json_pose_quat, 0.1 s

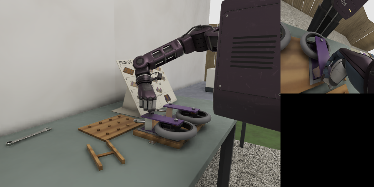R 432 -50 77, 0 -1 -100, -89 45 -1, 4, tips 14 25 90, 15 47 92, 6 36 62, -9 34 55, -18 32 50. Base. Camera -88 435 307, 75 -63 -21, -64 -77 1
{"arm": {"position": [0.432, -0.050, 0.077], "rotation": [0.000, 0.523, -0.852, 0.004], "gripper": 0.004, "thumb": [0.014, 0.025, 0.090], "index": [0.015, 0.047, 0.092], "middle": [0.006, 0.036, 0.062], "ring": [-0.009, 0.034, 0.055], "little": [-0.018, 0.032, 0.050]}, "base": [0.000, 0.000, 0.000]}

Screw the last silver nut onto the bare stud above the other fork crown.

{"arm": {"position": [0.434, -0.051, 0.077], "rotation": [0.001, 0.296, -0.955, 0.006], "gripper": 0.000, "thumb": [0.015, 0.030, 0.088], "index": [0.016, 0.041, 0.089], "middle": [0.006, 0.036, 0.060], "ring": [-0.009, 0.034, 0.053], "little": [-0.017, 0.032, 0.048]}}
